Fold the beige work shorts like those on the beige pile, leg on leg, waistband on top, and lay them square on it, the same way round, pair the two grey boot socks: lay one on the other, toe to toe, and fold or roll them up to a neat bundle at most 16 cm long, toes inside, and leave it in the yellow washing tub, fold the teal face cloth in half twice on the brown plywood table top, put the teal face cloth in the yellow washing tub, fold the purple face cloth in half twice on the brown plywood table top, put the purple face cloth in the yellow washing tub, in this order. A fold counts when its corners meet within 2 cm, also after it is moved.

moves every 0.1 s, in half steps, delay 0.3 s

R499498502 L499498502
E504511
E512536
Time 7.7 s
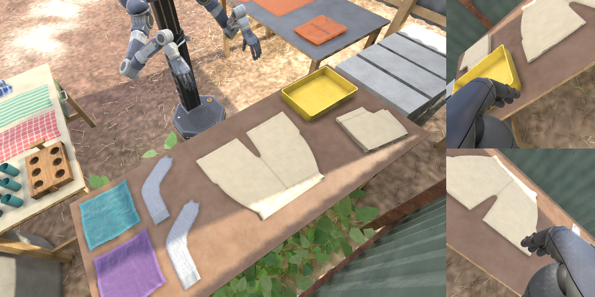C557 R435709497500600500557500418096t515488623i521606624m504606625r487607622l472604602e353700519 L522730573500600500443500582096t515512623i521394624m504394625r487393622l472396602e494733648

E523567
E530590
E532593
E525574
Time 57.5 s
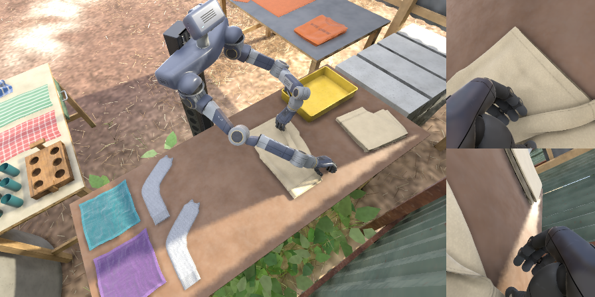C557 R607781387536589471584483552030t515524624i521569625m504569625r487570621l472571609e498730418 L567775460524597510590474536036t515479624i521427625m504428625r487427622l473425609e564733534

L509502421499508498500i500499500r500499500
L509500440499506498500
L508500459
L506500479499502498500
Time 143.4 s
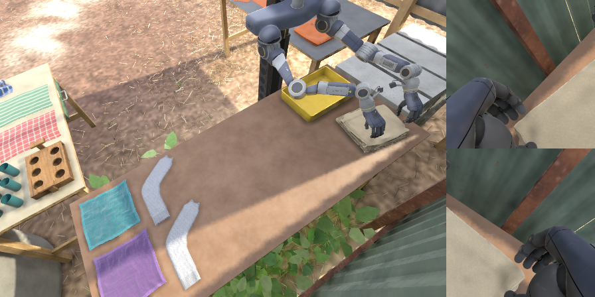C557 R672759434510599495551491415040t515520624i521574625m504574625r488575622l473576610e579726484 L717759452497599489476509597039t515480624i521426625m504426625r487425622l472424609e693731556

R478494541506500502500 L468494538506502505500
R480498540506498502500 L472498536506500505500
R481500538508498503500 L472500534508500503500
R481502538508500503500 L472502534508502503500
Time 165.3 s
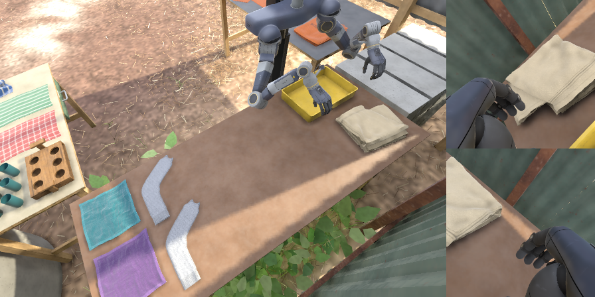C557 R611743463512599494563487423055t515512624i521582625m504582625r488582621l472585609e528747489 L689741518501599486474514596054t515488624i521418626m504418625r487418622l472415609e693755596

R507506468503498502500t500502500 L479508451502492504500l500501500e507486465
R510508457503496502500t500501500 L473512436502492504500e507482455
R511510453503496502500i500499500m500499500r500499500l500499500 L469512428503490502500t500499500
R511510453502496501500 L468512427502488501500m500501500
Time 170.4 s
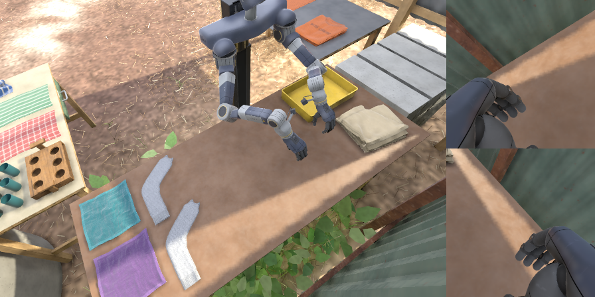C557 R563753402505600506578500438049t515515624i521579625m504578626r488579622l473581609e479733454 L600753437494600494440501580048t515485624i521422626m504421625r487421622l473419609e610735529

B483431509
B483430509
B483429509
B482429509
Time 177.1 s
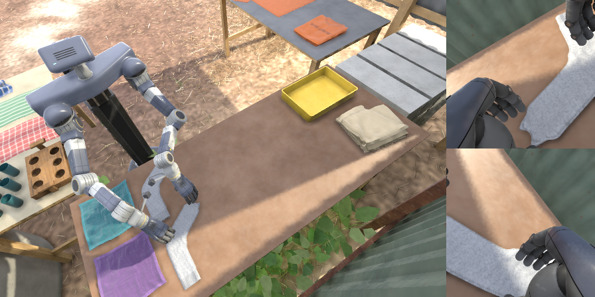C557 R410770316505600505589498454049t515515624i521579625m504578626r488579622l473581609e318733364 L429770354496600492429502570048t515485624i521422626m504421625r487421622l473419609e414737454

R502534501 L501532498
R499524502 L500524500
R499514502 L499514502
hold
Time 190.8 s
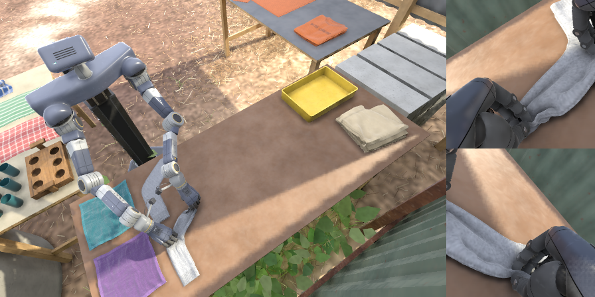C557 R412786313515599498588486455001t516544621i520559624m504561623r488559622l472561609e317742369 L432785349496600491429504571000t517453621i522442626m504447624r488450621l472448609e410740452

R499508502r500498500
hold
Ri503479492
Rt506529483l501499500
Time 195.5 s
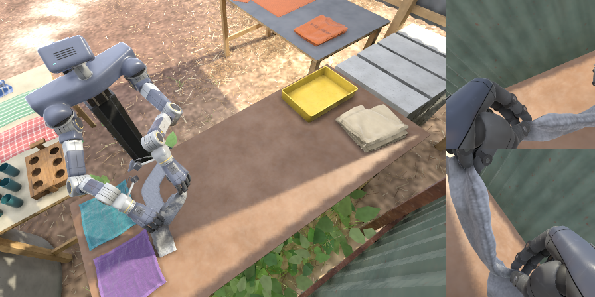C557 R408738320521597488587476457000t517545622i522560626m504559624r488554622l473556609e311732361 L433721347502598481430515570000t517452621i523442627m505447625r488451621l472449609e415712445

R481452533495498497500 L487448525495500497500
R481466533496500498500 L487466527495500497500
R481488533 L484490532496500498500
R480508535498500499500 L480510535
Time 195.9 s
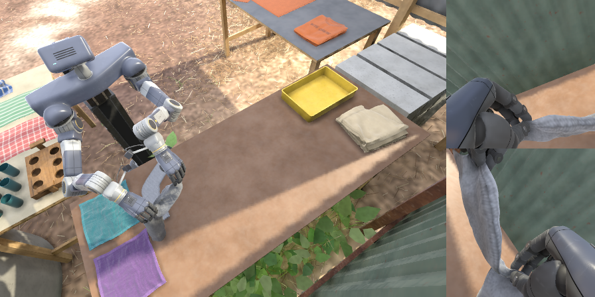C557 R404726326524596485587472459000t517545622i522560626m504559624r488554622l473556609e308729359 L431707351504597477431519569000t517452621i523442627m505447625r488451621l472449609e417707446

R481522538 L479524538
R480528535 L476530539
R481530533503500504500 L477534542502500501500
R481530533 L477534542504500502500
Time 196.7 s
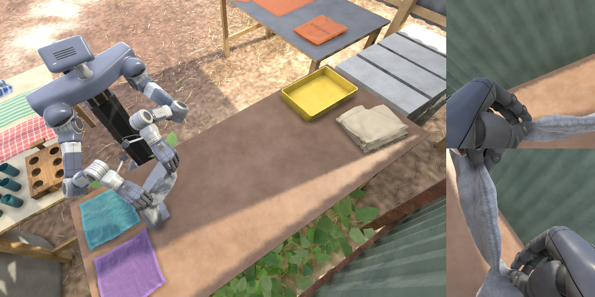C557 R397733339523596484587472458000t517545622i522560626m504559624r488554622l473556609e301738362 L422714366505597477430520569000t517452621i523442627m505447625r488451621l472449609e422719453

R481528533503500504500e483520512 L477534542504500502500
R480528535e486522515 L475534541504500502500
R480528535504500502500e485526517 L475536541504500502500
R480530535504500502500 L477536542505500503500
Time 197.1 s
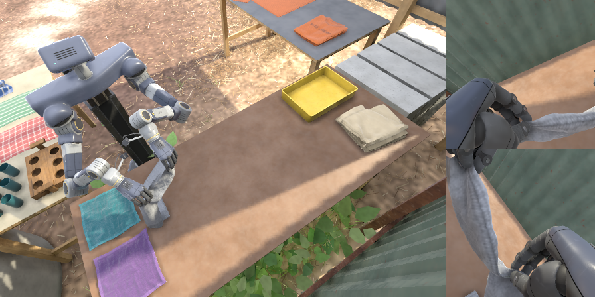C557 R393739346522597486587474458000t517545622i522560626m504559624r488554622l473556609e298744365 L417722374504598479430518569000t517452621i523442627m505447625r488451621l472449609e424726457

R481528533504500502500 L477536542
R481528533504500502500 L475536541504500502500
R480530535503498504500 L475538541503500504500
R479530534503500504500 L476538539503502504500
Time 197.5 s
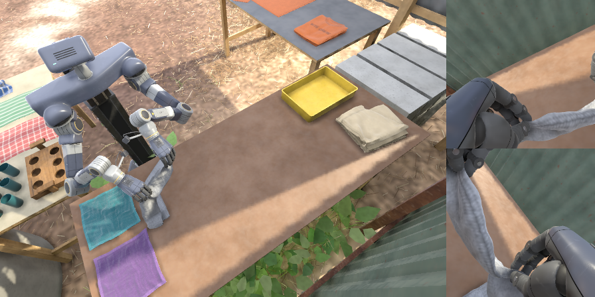C557 R388746353521597489587476457000t517545622i522560626m504559624r488554622l473556609e294750369 L412730383502598482430515570000t517452621i523442627m505447625r488451621l472449609e424733462

R481530533504500502500 L478538540504502502500
R481530533504500502500 L478538540504500502500
R481530533504500502500 L478540540504500502500
R481532533 L477542538504500502500e492530530
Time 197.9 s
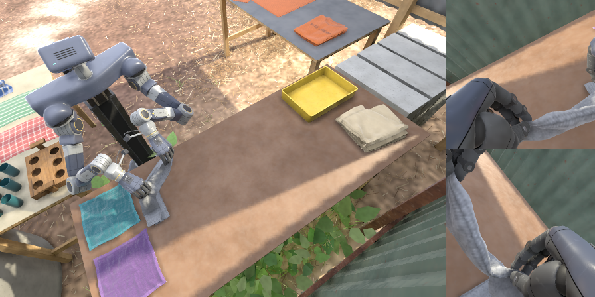C557 R384753361519598491587479456000t517545622i522560626m504559624r488554622l473556609e291756374 L407739392500599483430512570000t517452621i523442627m505447625r488451621l472449609e422741467

R480532530503500504500 L477542538504500502500e491528531
R482532531 L479542537504500502500
R483532530504500502500e482522536 L480542535504500502500
R483532530 L479544534504500502500
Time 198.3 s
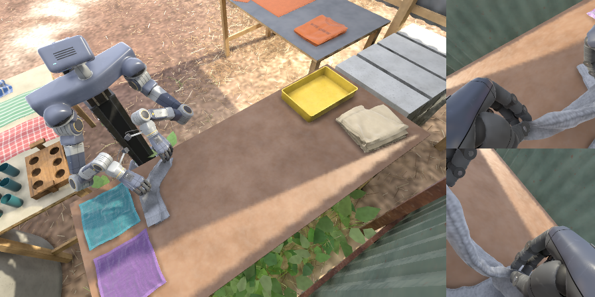C557 R380760367518598493588481456000t517545622i522560626m504558624r488554622l473556609e287763382 L402748400499599486430510571000t517452621i523442627m505447625r488451621l472449609e420749473

R482530527501500503500 L479546534
R484530528503500504500 L481546533502500501500
R485532526 L481546533504500502500
R485532526502498501500 L482548531504500502500e478528545
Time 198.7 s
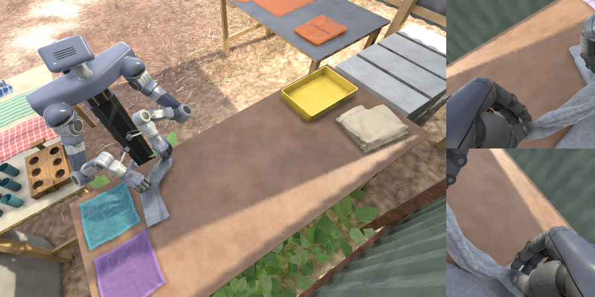C557 R376767374517598495588483456000t517545622i522560626m504558624r488554622l473556609e283768391 L397758407498599488430507571000t517452621i523442627m505447625r488451621l472449609e417756481

R486530524502500501500 L484548528
R487528521502500501500 L486546524502500501500
R488526519e497514559 L487544521
R490522515 L489540517
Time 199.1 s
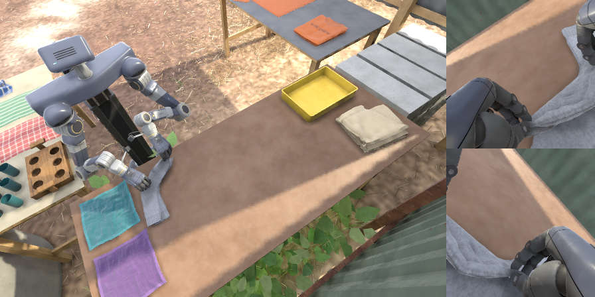C557 R373775380516599497588485455000t517545622i522560626m504558624r488554622l473556609e281775406 L393770415497599490429505571000t517452621i523442627m505447625r488451621l472449609e410765494

R493516510e500506540 L491534513
R494512508e493502519 L493526510
R495510506e487498500 L496516507
R497506505e485496490 L498510504
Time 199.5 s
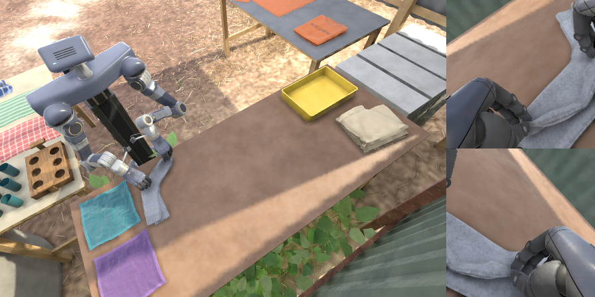C557 R371779382516599498588485456000t517545622i522560626m504558624r488554622l473556609e280777417 L391778418496599490430504571000t517452621i523442627m505447625r488451621l472449609e405769501

R498502504e491496491
hold
hold
hold
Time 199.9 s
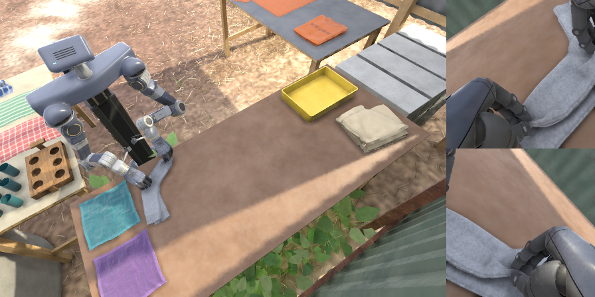C557 R370781383515599498588485456000t517545622i522560626m504558624r488554622l473556609e278777418 L390781419497599490429504571000t517452621i523442627m505447625r488451621l472449609e402770505

hold
R497500501
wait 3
R501496498 L500492500
R502490496 L502482496
R504482493 L507468490498500499500
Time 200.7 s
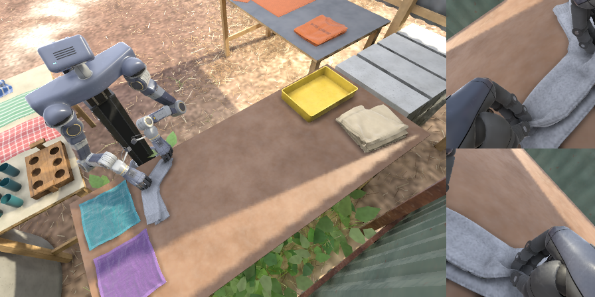C557 R370781383515599498588485456000t517545622i522560626m504558624r488554622l473556609e278776418 L390781419496599490429504571000t517452621i523442627m505447625r488451621l472449609e402770505

R508472488498500499500 L513454484
R513460482 L516436477498500499500
R517452475498500499500 L521424470e550458427
R521446472496500498500 L524418465496500498500e554448424
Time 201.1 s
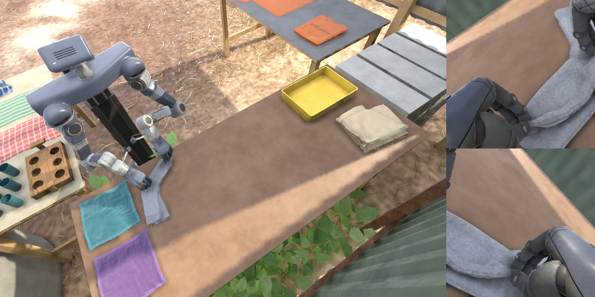C557 R371779382515599498588485456000t517545622i522560626m504558624r488554622l473556609e280777416 L391778418497599490429505571000t517452621i523442627m505447625r488451621l472449609e404769502

R523444471 L525416463e546444427
R524442470497500496500 L526416462496500498500e536442433
R525442468497500496500 L530418459497500496500e532442440
R526442466496500498500 L532422458496500496500e529442447
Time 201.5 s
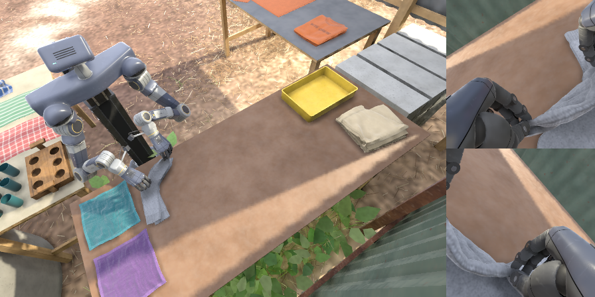C557 R375768376516599496588484456000t517545622i522560626m504558624r488554622l473556609e284769392 L396760410498599488429507571000t517452621i523442627m505447625r488451621l472449609e415758483

R529440465495500497500 L536422455495500497500e525442454
R531438464496500496500 L539424453495500497500
R534438463496500496500 L542426452495500497500
R534442463 L543430450495500497500
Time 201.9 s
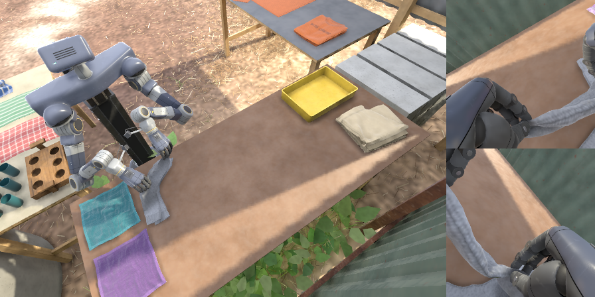C557 R382755368518598493588481456000t517545622i522560626m504558624r488554622l473556609e291759377 L403742401500599486430510570000t517452621i523442627m505447625r488451621l472449609e422745470

R535444462495500497500 L545432446495500497500
R537448458495500497500 L546436445495500497500
R540452455495500497500 L547440445495500497500e507446477
R543454454496500496500 L550446445495500497500e507446481
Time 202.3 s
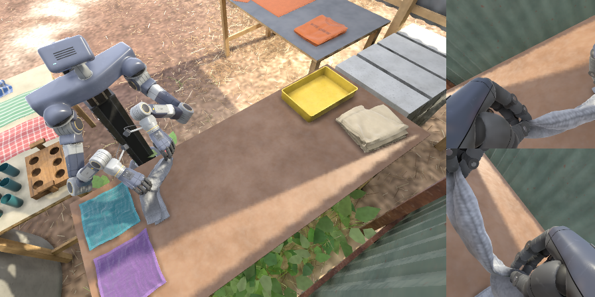C557 R388744361519598491588479457000t517545622i522560626m504558624r488554622l473556609e297751370 L412728390501599483430512570000t517452621i523442627m505447625r488451621l472449609e424735464

R545454455496500496500 L551448443493500496500
R546458453495502497500 L551452443493500496500
R544462453493502496500e531454487 L550456445496500496500
R538468459 L544466453496500496500
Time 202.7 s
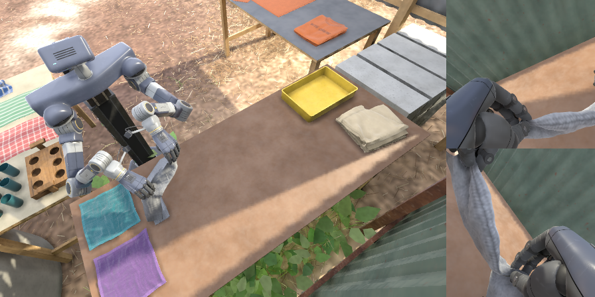C557 R399732349522597488587475458000t517545622i522560626m504558624r488554622l473556609e306738363 L424714376502598480430516570000t517452621i523442627m505447625r488451621l472449609e425720457

R530476468497500496500 L537474462495500497500
R521484479497500496500 L524484474
R512490490 L513490487496498498500
R504494497498500499500 L506494496
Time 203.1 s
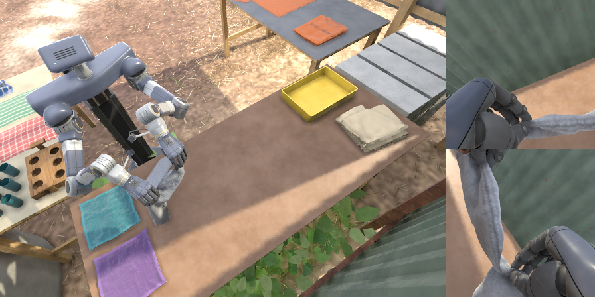C557 R407725340523596485587473458000t517545622i522560626m504558624r488554622l473556609e311731361 L433706365504597478431519570000t517452621i523442627m505447625r488451621l472449609e424713453

R500496500
hold
hold
hold
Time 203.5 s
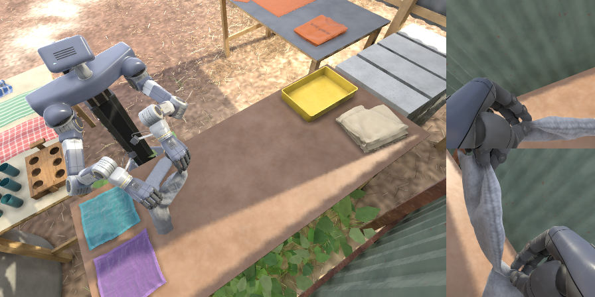C557 R410723336524596484586471458000t517545622i522560626m504558624r488554622l473556609e313729361 L437703361505597476430521569000t517452621i523442627m505447625r488451621l472449609e423710451

R498500504
R497502505 L497502505
R496506507 L495506506
R494510508 L493512510
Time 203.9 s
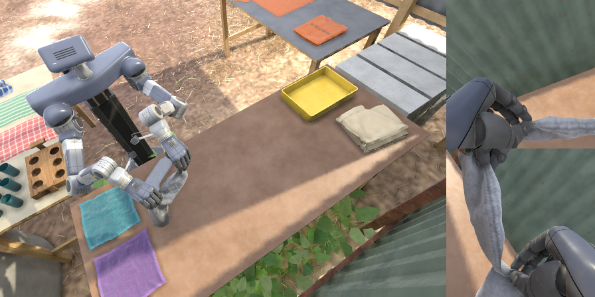C557 R411723336524596484586471458000t517545622i522560626m504558624r488554622l473556609e313729361 L437703361505597476430521569000t517452621i523442627m505447625r488451621l472449609e423710452

R491516513 L492518516
R488524519 L487524522
R486528524 L482528527502500501500
R479530528501500503500 L477534533
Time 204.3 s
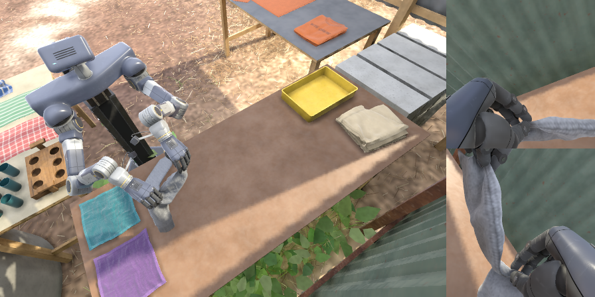C557 R410725337524596483586471458000t517545622i522560626m504558624r488554622l473556609e312731361 L436706362505597476430521569000t517452621i523442627m505447625r488451621l472449609e423713453

R477530529503500504500 L472536538504500502500
R474530530504500502500 L469536540e507534521
R473530531504500502500 L466536541504502502500
R471530530504500502500e475526510 L466538541504502502500
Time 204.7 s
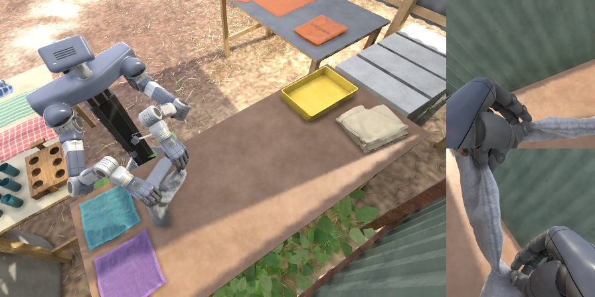C557 R407730342523596484586472458000t517545622i522560626m504558624r488554622l473556609e309736363 L433712367505597476430521569000t517452621i523442627m505447625r488451621l472449609e424719455

R473530531504498502500 L466538541503500504500
R473530531504498502500 L468538542505500503500
R472530533503500504500 L467538539505500503500
R470532532503500504500 L467538539
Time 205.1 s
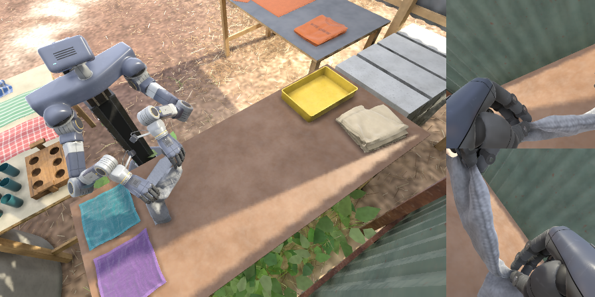C557 R400738349522597486587474457000t517545622i522560626m504558624r488554622l473556609e303744366 L425721376504598479430518570000t517452621i523442627m505447625r488451621l472449609e425729461

R472532533504500502500 L468538542504500502500
R472530533504500502500 L468538542505500503500
R472530533503500504500 L467540539e496530522
R470532532503500504500 L468542538504500502500
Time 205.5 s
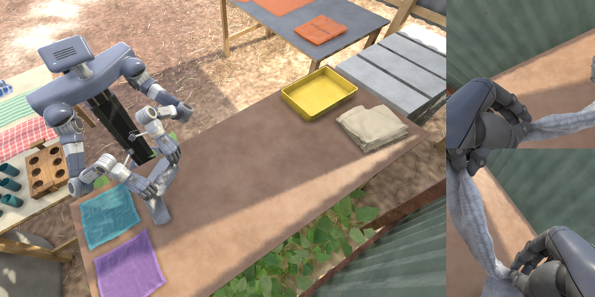C557 R394745355521597489587476457000t517545622i522560626m504558624r488554622l473556609e298751370 L418730385502598481430515570000t517452621i523442627m505447625r488451621l472449609e424737466

R473534531504500502500e474526525 L470542538504500502500
R473534531504500502500 L468542538504500502500
R473534531504500502500 L468542538504500502500
R473534531504500502500 L470544538505500503500
